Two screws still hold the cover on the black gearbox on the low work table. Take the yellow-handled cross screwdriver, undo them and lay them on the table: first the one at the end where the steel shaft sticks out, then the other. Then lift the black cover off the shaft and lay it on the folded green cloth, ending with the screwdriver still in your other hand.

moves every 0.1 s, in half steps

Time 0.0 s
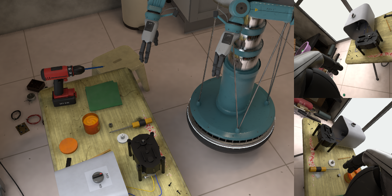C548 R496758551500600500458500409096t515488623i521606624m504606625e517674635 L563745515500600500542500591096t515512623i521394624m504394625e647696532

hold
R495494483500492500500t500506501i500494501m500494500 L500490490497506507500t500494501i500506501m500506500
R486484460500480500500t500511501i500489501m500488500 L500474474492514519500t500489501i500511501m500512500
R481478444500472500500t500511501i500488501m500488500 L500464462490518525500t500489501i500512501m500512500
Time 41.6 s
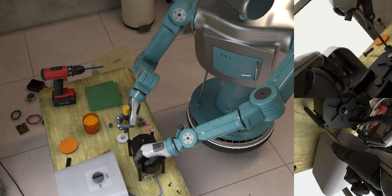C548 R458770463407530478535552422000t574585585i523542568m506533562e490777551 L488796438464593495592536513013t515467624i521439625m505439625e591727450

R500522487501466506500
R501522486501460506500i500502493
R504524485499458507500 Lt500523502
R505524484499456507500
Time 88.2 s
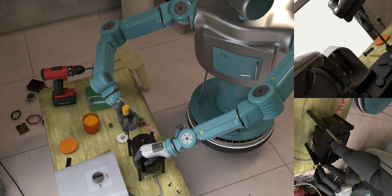C548 R475771450507534406578557527000t577584583i523538564m504534562e458737558 L487795437465594496593535514013t515467624i521439625m505439625e589725450

R468498502499574502500 Lt499507501
R471500505500570500500
R475498508498568499500e503504515
R474500513498568499500e508524506
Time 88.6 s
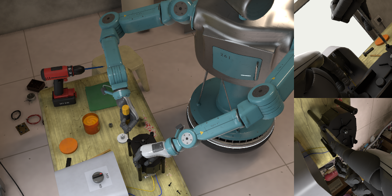C548 R467770452460533415581557484000t577584583i523538564m504534562e457735564 L487795437465594496593535514013t515467624i521439625m505439625e589725451

R473500514500572500500
R471500517500578500500
R473498524500586500500
R476500530500588500500
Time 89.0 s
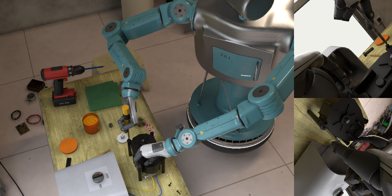C548 R460770457421533449560557444000t577584583i523538564m504534562e460744560 L487795437465594496593535514013t515467624i521439625m505439625e589726450

R481500533500588500500
R487500536500588500500
R497500536502588501500
R504502537502588501500
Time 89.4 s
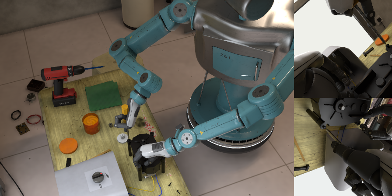C548 R456770467406533505516556419000t577584583i523538564m504534562e468755544 L487795437465594496593535514013t515467624i521439625m505439625e589726450

R509502533502576501500 Lt499506501
R506504518503542500500
R502508504503514500500
R499512502
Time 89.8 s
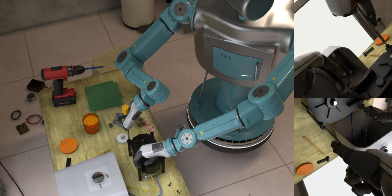C548 R458770472413533537487556418000t577584583i523538564m504534562e474759534 L488795437465594496593535514013t515467624i521439625m505439625e589726450

R498512496503488500500
R495508481503454500500
R495508468503426500500
R500508464502416501500 Lt500506502
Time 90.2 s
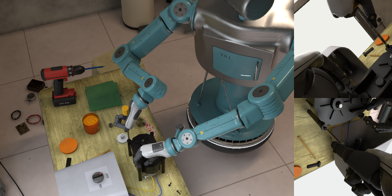C548 R457771467406533511510557418000t577584583i523538564m504534562e470757542 L488795437465594496592535514013t515467624i521439625m505439625e589726450

R506508464502414501500
R512508466502412501500
R515508469500412500500
R521510471500412500500
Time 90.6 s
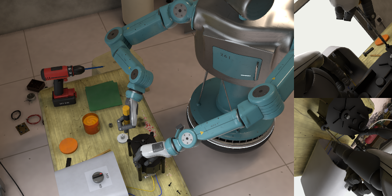C548 R459771458417533454556557440000t576584583i523538564m504534562e461746558 L488795437465593496592535514013t515467624i521439625m505439625e589726450

R526510474500414500500
R525510482500424500500
R524510486500432500500
R524510489500434500500
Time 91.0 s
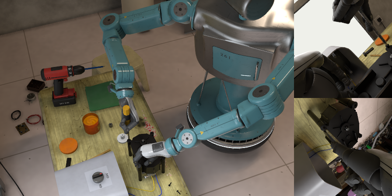C548 R466771452454533418579557479000t576584583i523538564m504534561e457735564 L488795437465593496592535514013t515467625i521439625m505439625e589726450

R523508493498436499500 Lt499507501
R524508496498436499500
R528508497498428499500
R533508504497422500500
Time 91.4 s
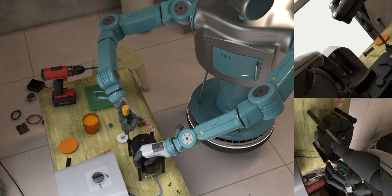C548 R473771450498534406580556518000t576584583i523538564m504534562e457735560 L488795437465594496592535514013t515467624i521439625m505439625e589726450

R525506504496444499500
hold
R503508500498494499500
R500508500
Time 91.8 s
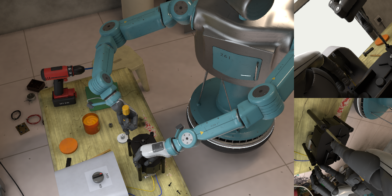C548 R477771451521533408574556537000t576584583i523538564m504534562e458738555 L488795437465594496592535514013t515467624i521439625m505439625e589726450

hold
R500506500
R498500499498504499500
R496494499498510499500
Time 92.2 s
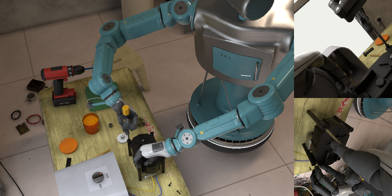C548 R477771451519534408574556536000t576584583i523538564m504534562e458738555 L487795437465594496593535514013t515467624i521439625m505439625e589726450

R484494495500536500500
R470496496500566500500
R466500501500574500500
R469500506498568499500
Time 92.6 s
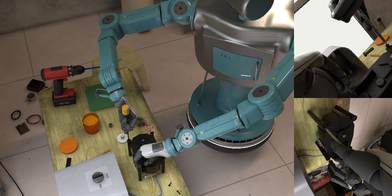C548 R470770451478534408582557501000t577584583i523538564m504534562e457734562 L487795437465594496593535514013t515467624i521439625m505439625e589726450

R478500505500562500500
R480500509500564500500e508524506
R474500513500568500500e515546497
R471500517500574500500e520556485
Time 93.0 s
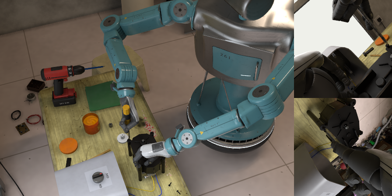C548 R463770454439533428574557464000t577584583i523538564m504534562e458737564 L487795437465594496593535514013t515467624i521439625m505439625e589726450

R470498522500582500500
R473500527498586499500
R481500533499588502500
R487502536502588501500
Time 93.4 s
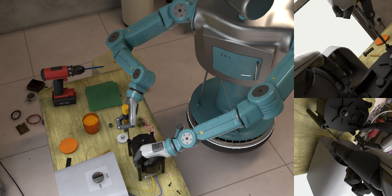C548 R458770462409533476539556427000t577584583i523538564m504534562e464750555 L487795437465594496593535514013t515467624i521439625m505439625e589725451

R493502538500588500500
R496502533501580498500
R503502528503570500500
R507500523502562501500e556540434
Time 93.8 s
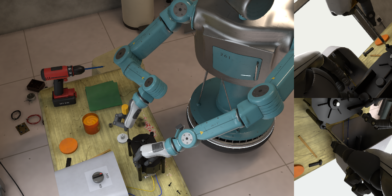C548 R457770470409533527496555417000t577584583i523538564m504534562e472758539 L487795437465594496593535514013t515467624i521439625m505439625e589725451

R505504517503540500500e555544457
R504508508
R502510501504504501500
R500510500503498503500
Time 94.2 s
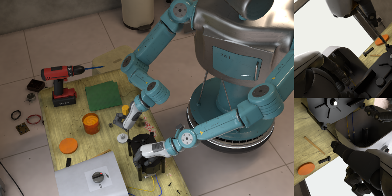C548 R458771472413532538485557419000t577584583i523538564m504534562e479764534 L488795437465594496593535514013t515467624i521439625m505439625e589726450

R496508489502470501500
R493508474501436498500
R498508465503418500500
R503508464502414501500 Lt500506501
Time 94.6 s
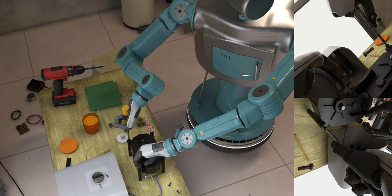C548 R457771465405532497522557421000t577584583i523538564m504534562e473762544 L488795437465593496592535514013t515467624i521439625m505439625e589726451

R508508465502414501500
R512508469500414500500
R519508469500412500500
R525510472502412501500
